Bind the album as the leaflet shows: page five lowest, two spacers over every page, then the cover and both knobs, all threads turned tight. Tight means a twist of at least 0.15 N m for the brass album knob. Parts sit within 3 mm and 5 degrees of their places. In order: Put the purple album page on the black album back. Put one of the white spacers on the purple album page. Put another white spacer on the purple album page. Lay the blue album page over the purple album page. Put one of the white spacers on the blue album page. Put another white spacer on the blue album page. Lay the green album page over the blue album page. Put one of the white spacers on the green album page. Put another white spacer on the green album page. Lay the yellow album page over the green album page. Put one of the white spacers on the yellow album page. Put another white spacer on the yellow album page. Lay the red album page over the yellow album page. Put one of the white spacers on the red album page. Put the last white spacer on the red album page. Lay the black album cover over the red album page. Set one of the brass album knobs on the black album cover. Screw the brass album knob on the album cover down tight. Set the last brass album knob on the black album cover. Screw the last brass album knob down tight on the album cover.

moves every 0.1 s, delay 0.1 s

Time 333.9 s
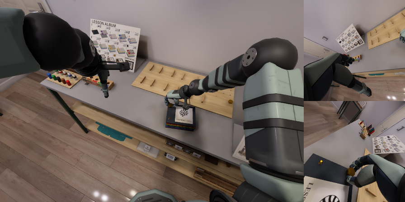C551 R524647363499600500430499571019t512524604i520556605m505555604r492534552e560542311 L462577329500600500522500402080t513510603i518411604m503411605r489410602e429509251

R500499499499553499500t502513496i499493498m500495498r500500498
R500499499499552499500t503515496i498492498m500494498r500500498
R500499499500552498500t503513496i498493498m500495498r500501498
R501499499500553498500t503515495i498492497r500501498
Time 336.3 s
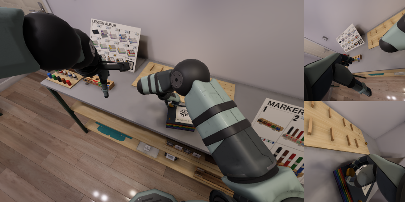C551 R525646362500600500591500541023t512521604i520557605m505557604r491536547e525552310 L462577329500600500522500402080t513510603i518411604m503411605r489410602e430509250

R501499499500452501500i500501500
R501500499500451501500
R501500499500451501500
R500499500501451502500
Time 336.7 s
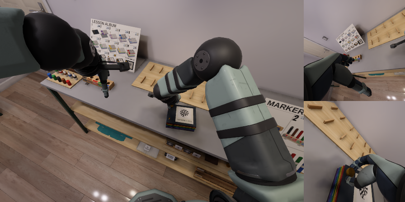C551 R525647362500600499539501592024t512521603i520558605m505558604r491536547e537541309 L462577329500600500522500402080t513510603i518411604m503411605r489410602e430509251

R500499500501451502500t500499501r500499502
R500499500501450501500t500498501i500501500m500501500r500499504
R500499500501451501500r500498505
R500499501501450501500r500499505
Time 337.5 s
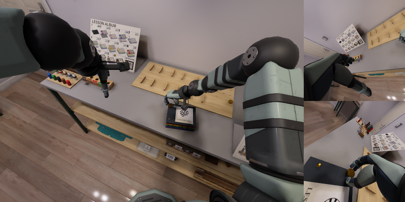C551 R524647363499600500410499544028t512519604i520559605m505559605r492534555e562546312 L462577329500600500522500402080t513510603i518411604m503411605r489410602e429509251

R500499499501471500500
hold
R499498498500499500500
hold
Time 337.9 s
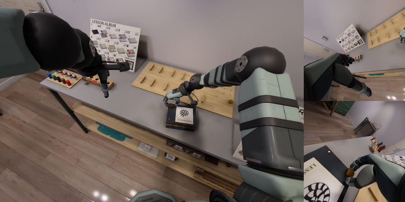C551 R525646363499600500402499519028t512519604i520559605m505559605r492534555e562550314 L462577329500600500522500402080t513510603i518411604m503411605r489410602e429509250

hold
hold
hold
R498500499
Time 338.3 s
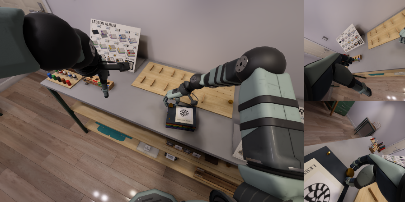C551 R525646363499600500402499520028t512519604i520559605m505559605r492534555e562550314 L462577329500600500522500402080t513510603i518411604m503411605r489410602e429509250

R497501499
R498500499
hold
hold
R500499499t501499500i500499500
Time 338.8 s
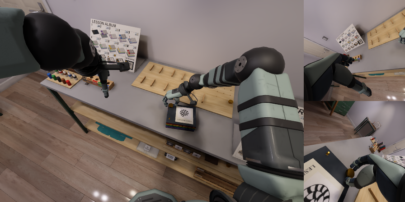C551 R524647363499600500402499520028t512518604i520559605m505559605r492534555e561550314 L462577329500600500522500402080t513510603i518411604m503411605r489410602e429509251

R501498499i500496500m500496500
R501498499500501500500
R500499498500502500500i500496500
R500499498500503500500t500503500i500499500m500501500
R500499499500508500500t500510498i499497499m500498499r500500499
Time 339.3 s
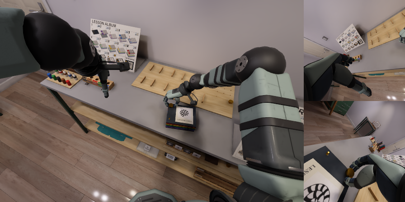C551 R524646363499600500402499522025t513518604i520555605m505556605r492534555e562550314 L462577329500600500522500402080t513510603i518411604m503411605r489410602e429509250

R500499499500525500500t501517496i499494498m500495498r500500498
R500499499500543499500t502518495i499492497m499492497
R499499498499550499500r500500498
R499499498499552499500t503516495i499490497r500500498
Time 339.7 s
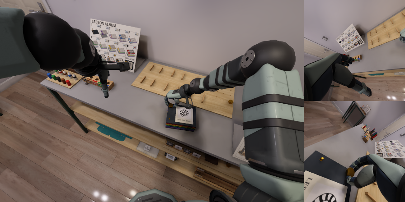C551 R525647363499600500423499564018t511523603i520555605m505553603r492534553e560542311 L462577329500600500522500402080t513510603i518411604m503411605r489410602e429509250

R499499498500552499500t504517495r500500498e475487496
R499499498500552499500i498489497r500500498
R499499498499552499500r500500498
R498499498499552498500
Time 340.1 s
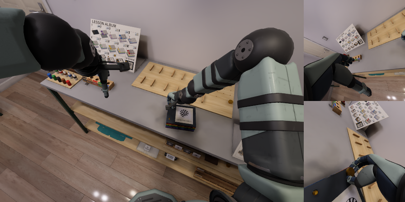C551 R525647363498600499491501600017t511524603i520555605m504553603r492534551e546538309 L462577329500600500522500402080t513510603i518411604m503411605r489410602e429509251

R498499499500552498500m500494499r500501498
R499499499500553499500
R499499499500554499500
R499499499500553499500r500501498
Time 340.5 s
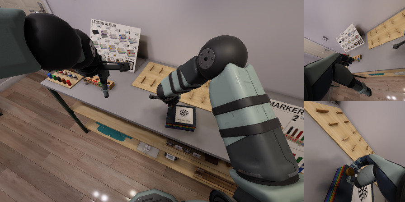C551 R525647362499600500564501576017t512523604i520555605m504552604r492535548e530546310 L462577329500600500522500402080t513510603i518411604m503411605r489410602e430509251

R499499498499549499500t504515496m501496498
R499499498499544499500t504514496i498490497
R499499498500537500500t503511498i498492498m500498499
R499499498500529500500t503509498i499493498
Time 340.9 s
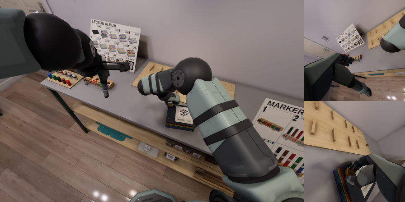C552 R525647362499600500600501509018t513523604i520555605m505553604r492536547e520561311 L462577329500600500522500402080t513510603i518411604m503411605r489410602e430509250

R499499498500516500500t503508498m500498499
hold
R501499499500500500500
Rt502510498i498492498
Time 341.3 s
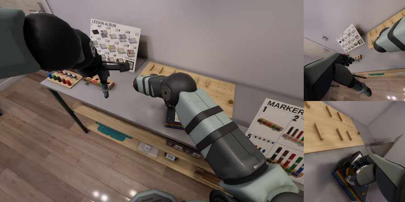C551 R524647362499600500600501495019t513523604i520555605m505553604r492536547e517566310 L462577329500600500522500402080t513510603i518411604m503411605r489410602e430509250

Rt502511497m500497499
hold
hold
R502499498
R503499498
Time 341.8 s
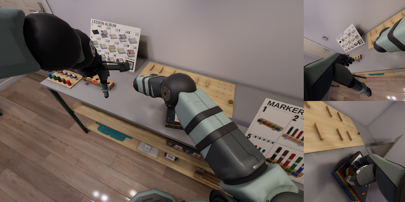C551 R524647362499600500600501495018t513523604i520555605m505553604r492536547e517566310 L462577329500600500522500402080t513510603i518411604m503411605r489410602e430509251

hold
hold
hold
R502499498500497500500t501506499i500496499m500499500
R502499498500492500500t499500500i500499500m500501500
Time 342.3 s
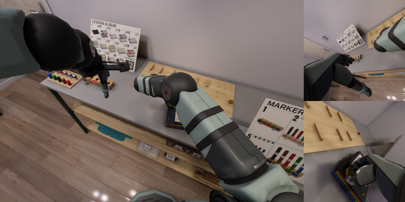C551 R525647362499600500600501496018t513522604i520555605m505552604r492536547e518565311 L462577329500600500522500402080t513510603i518411604m503411605r489410602e430509250

R502499498500480500500t500499500i500501500
R502499498500467501500m500501500
R501499498500459501500t500500499i500501500m500501500e519465497
R501499498501454501500i500502500m500502500
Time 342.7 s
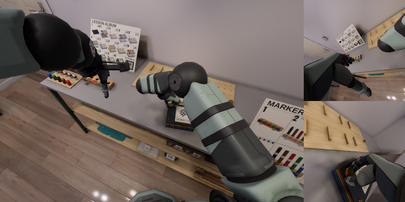C551 R525646362499600500594501533022t513520604i520556605m505553604r492536547e525552310 L462577329500600500522500402080t513510603i518411604m503411605r489410602e430509250

R501499498501452501500t500498500i500503500m500503500
R500499499500451501500
R500500500500451501500t500499500
R500500500500451501500
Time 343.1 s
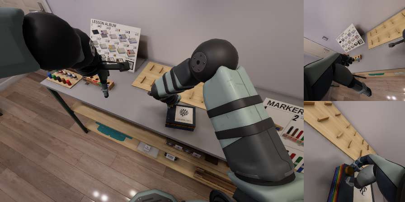C551 R525646362499600499538501592027t513519604i520560606m505556604r492536547e537540309 L462577329500600500522500402080t513510603i518411604m503411605r489410602e430509251

R500499499501451501500i499500499
R500499499501451502500i499499499
R499499500500450502500
R499499500501449501500i500498500
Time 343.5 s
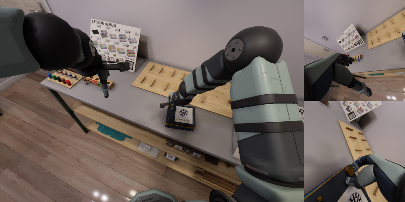C551 R526646362499600499475500597027t513519604i519561605m505557604r492536547e554538309 L462577329500600500522500402080t513510603i518411604m503411605r489410602e429509251

R499499500501450501500
R498499499501450501500
R498499499501450501500i500498500
R499499499501453501500
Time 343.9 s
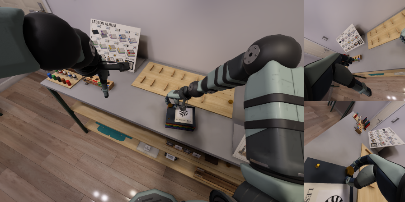C551 R525646363499600500415499552027t513519604i519560605m505557604r492536547e562546312 L462577329500600500522500402080t513510603i518411604m503411605r489410602e429509251

R500499498500471500500i500498500
R500499498500490500500
Ri500497500
hold
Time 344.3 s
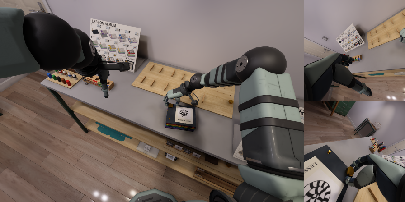C552 R525646363499600500402499518026t513519604i519560605m505557604r492536547e562550314 L462577329500600500522500402080t513510603i518411604m503411605r489410602e430509250

R500500498
hold
R499500499t499502501i500499500m500502501r500498509
R498500499500501500500t499503501
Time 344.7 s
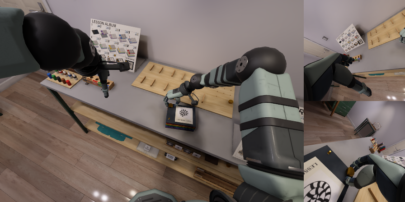C551 R525646363499600500402499519026t513519604i519559606m505557604r492536547e562550314 L462577329500600500522500402080t513510603i518411604m503411605r489410602e430509250

R497500499t500504501
R498500499500501500500t500502500i500498500m500499500
R499499499500502500500t501508498i500494499m500495499r500500499
R499499499500504500500t501515495i499491497m500492497r500500497
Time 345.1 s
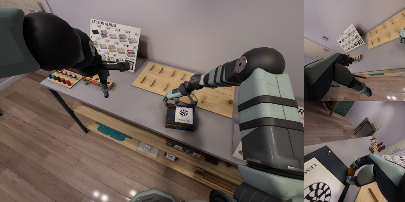C551 R524647363499600500402499520023t513522605i520558606m505558605r492534555e562550314 L462577329500600500522500402080t513510603i518411604m503411605r489410602e429509251

R499499499500516499500t502519494i499489497m500491497
R499499499500535499500r500500498
R499498499500548499500t502518494r500500498
R500498498499551499500r500500498
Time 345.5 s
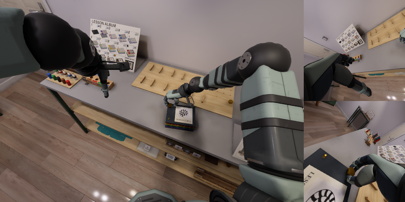C551 R524647363499600499416499555018t512524604i520556605m505554604r492534552e560543311 L462577329500600500522500402080t513510603i518411604m503411605r489410602e429509250

R500499498500551499500t503517495i499491498m500494498r500500498
R500499498500552499500t504518494i498490497m500493497r500500498
R500499498500552499500t504517494r500500498
R500499499499552499500t504515495i498491497m500494498r500501498
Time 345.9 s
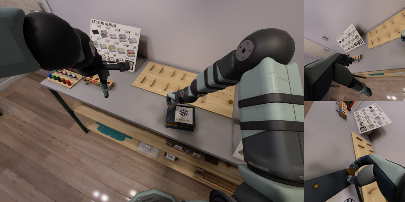C551 R525647363499600499480500598018t512524604i520556605m505554604r492534550e548538309 L462577329500600500522500402080t513510603i518411604m503411605r489410602e430509251

R500499499499552499500r500501498
R500499499500552499500
R500499499500552498500r500501499
R500499499500553498500t502517495
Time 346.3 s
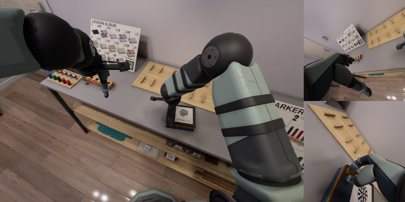C551 R525647362499600500555501583018t513524604i520556605m505554604r492535548e531544309 L462577329500600500522500402080t513510603i518411604m503411605r489410602e430509251

R500499499500551499500
R500499498500547499500t502515495
R501499498500541499500t503513496i499492498m499495498
R501499498499534500500t503511497i499493499m500496499
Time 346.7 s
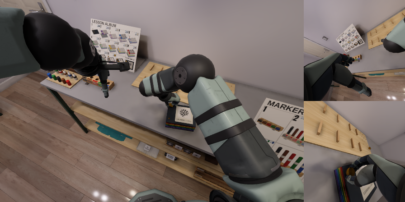C552 R525647362500600500597500523018t512524604i520556605m505554605r492536547e521558310 L462577329500600500522500402080t513510603i518411604m503411605r489410602e430509250

R500499498500523500500
R500499498500510500500
Rt502510498
Rt501509498i498493498m499497499
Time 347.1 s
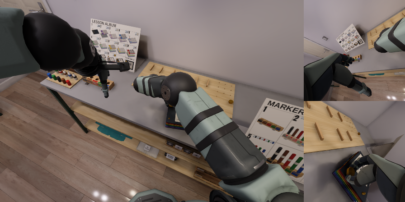C551 R524647362499600500600501495019t513524604i520556606m506555605r492536547e517566310 L462577329500600500522500402080t513510603i518411604m503411605r489410602e430509250

Rt501508498
R501499499500498500500t501504499i499497499m500499499
R501499498500495500500t500501500i501500500m501500500
R501499498500486501500t501500500i501501500m501501500
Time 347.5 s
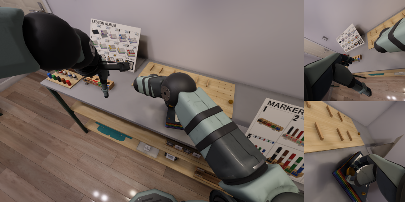C551 R525647362499600500600501497020t513523605i520557606m505555605r492536547e518564310 L462577329500600500522500402080t513510603i518411604m503411605r489410602e430509250

R501499499501473501500t500499500
R501499499501463501500i500501500m500501500
R501499499500456501500t499499500i500502500m500501500
R501499499500453501500t500497500i500503500m500504500
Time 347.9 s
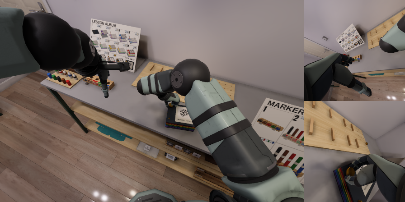C551 R525647362499600500591501542023t514522605i521558606m506556605r492536547e526550310 L462577329500600500522500402080t513510603i518411604m503411605r489410602e430509251

R501499499501452501500i500503500
R500500499501451501500t500498500m500502500r500499501
R500500500501451501500i499500500r500499504
R501499500501451501500t499500500r500498505
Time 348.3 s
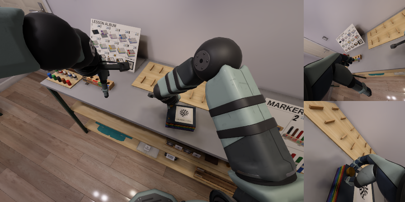C551 R525647362499600499538501592029t514519605i521561606m506560605r492535548e538540309 L462577329500600500522500402080t513510603i518411604m503411605r489410602e430509251

R501499500500450501500r500499505
R500499500500450501500r500500504
R499499501501450501500i500499500r500500503
R499499501501450502500
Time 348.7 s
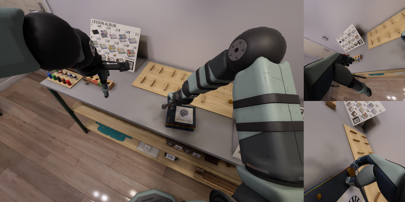C551 R524647363500600499464500593029t513519605i520561606m506560605r492534554e555539310 L462577329500600500522500402080t513510603i518411604m503411605r489410602e429509251

R500499500500450501500
R500499500501450501500
R499500500501450501500
R499500499501461501500
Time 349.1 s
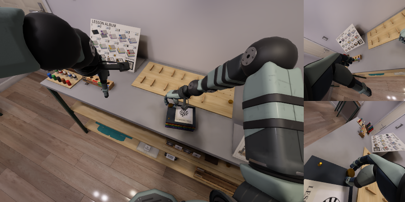C551 R524647363499600500410499543028t513519605i520560606m506560605r492534555e561548313 L462577329500600500522500402080t513510603i518411604m503411605r489410602e429509251

R500499498500482500500
R500499498500496500500
R499499498
hold
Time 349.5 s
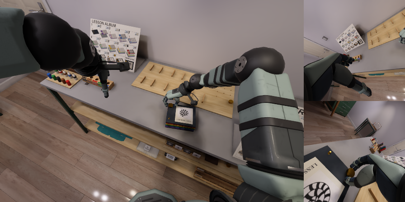C551 R524647363499600500402499518028t513519605i520560606m506560605r492534555e562551314 L462577329500600500522500402080t513510603i518411604m503411605r489410602e429509250

hold
hold
R498499500
R497499500
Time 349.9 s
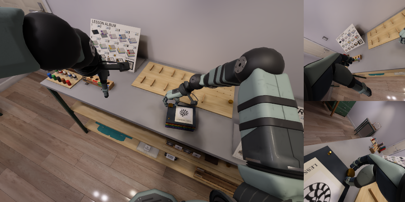C551 R524647363499600500402499518028t513519605i520560606m506560605r492534555e561551314 L462577329500600500522500402080t513510603i518411604m503411605r489410602e429509250

hold
hold
R501499499i500497499m500499500
R502499499i500494499m500495500
R501499499500501500500i500495500
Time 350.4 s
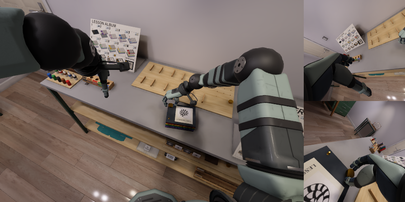C551 R524647363499600500402499518027t513518605i520558605m506559605r492534555e562551314 L462577329500600500522500402080t513510603i518411604m503411605r489410602e429509251

R500499499500502500500t500503499i500501500m499500500
R500499498500503500500t501510498i500498499m499499499r500500499
R500499498500508499500t501517496i499494498m500495498r500500498
R499499499500525499500t502521494i499491498m500492497r500500497
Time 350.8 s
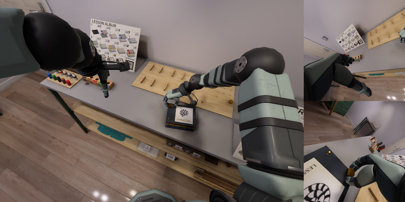C551 R525647363499600500403499523021t513522604i520556605m505556604r492534555e562549314 L462577329500600500522500402080t513510603i518411604m503411605r489410602e429509250

R499498499500543500500t502518494i499490497
R499498498499550499500t503518494m500493497r500500498
R499499498499552499500i498490497r500500498
R499499498500552499500r500500498
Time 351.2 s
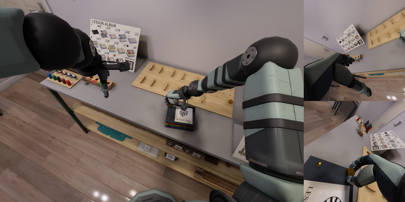C551 R525647363499600499436500576018t511524604i521555605m505554604r492534552e557540310 L462577329500600500522500402080t513510603i518411604m503411605r489410602e429509251

R499499498500552499500t505518494m499493498r500500498
R499499498499552499500
R499499498499552499500r500501498
R499499498500553498500
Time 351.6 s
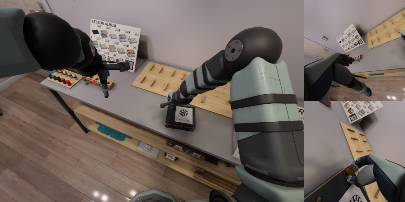C551 R525647363498600499509501600018t512524604i520556605m504554604r492534549e541539309 L462577329500600500522500402080t513510603i518411604m503411605r489410602e430509251

R499499499500553498500
R499499499500553499500
R499499499499553499500m500495498r500501499
R499499499499550499500
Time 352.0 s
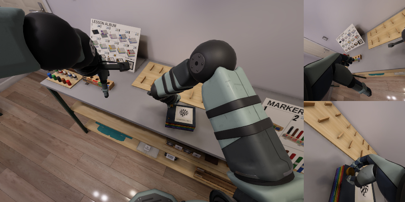C551 R525647363499600500578501563018t512524604i520556605m504553604r492535548e527549310 L462577329500600500522500402080t513510603i518411604m503411605r489410602e430509251

R499499498500544499500t504517495
R500499498500537499500
R500499498499529500500t503514496i499491498m501496499
R500499498500516500500t503511497i499493498m501498499
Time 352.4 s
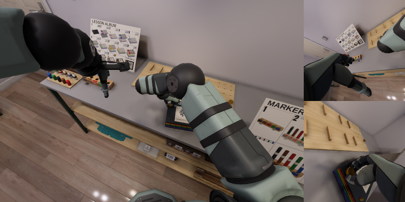C552 R525647362499600500600501504018t513524604i520556605m504553604r492536547e518564310 L462577329500600500522500402080t513510603i518411604m503411605r489410602e430509250

Rt502510497
Rt502509498
hold
Rt502511497i498492498
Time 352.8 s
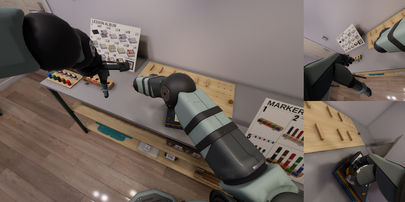C551 R524647362499600500600501496019t513524604i520556605m505554604r492536547e517566310 L462577329500600500522500402080t513510603i518411604m503411605r489410602e430509250

hold
R501498498
R501498497i499491498
hold
hold
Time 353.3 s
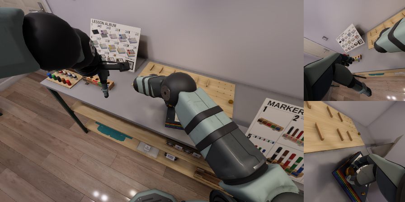C552 R524647362499600500600501496018t513524604i521556605m505554604r492536547e517565310 L462577329500600500522500402080t513510603i518411604m503411605r489410602e430509250

hold
R502499498500497500500t501506499i499496499m500498500
R502499498500491500500t499500500i499500500m500500501
R502499498500479501500t500499500i500501500m500501500
R502499498500467501500i500501500
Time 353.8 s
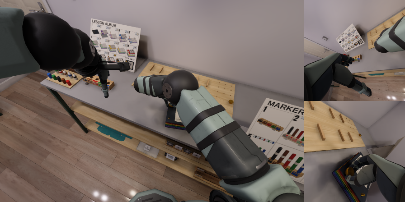C552 R525647362500600500600500507021t513522605i520557606m505554605r492536547e521559311 L462577329500600500522500402080t513510603i518411604m503411605r489410602e430509250

R502499499500459501500i500501500m500502500
R501499499500454501500t500500499i500501500m500502500
R500499499501452501500t500498500i500503500m500503500
R500500499501451501500
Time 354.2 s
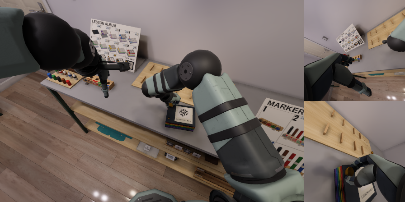C551 R525646362499600499575501566023t513522604i520559606m505556605r492536547e530545310 L462577329500600500522500402080t513510603i518411604m503411605r489410602e430509251

R501500499500451501500
R501499499500451501500m500501500r500499502
R500499500501451502500
R500499500501451502500
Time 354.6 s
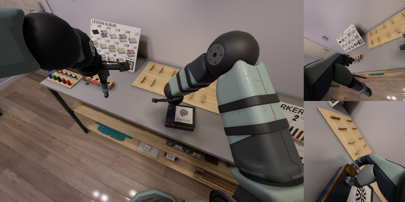C551 R525647362499600499510501600028t513520605i520561606m505558605r492535548e546538309 L462577329500600500522500402080t513510603i518411604m503411605r489410602e430509251

R500499500501450501500
R499499500501450501500
R498499500501450501500
R498499500501449501500
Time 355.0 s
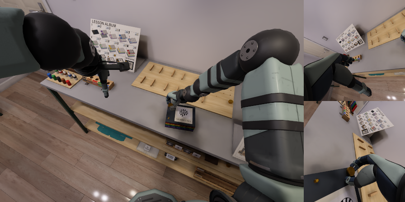C551 R525647363499600500439500579028t513519605i520561606m505559605r492535549e560541310 L462577329500600500522500402080t513510603i518411604m503411605r489410602e429509251

R499499499501449501500
R500499499501454501500r500500501
R499499499500472500500i500499500r500499503
R499499498500490500500
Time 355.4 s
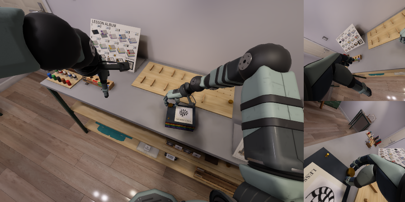C552 R525647363499600500402499521028t513519605i520561606m505559605r492535550e562550314 L462577329500600500522500402080t513510603i518411604m503411605r489410602e429509250

Rr500500502
hold
hold
hold
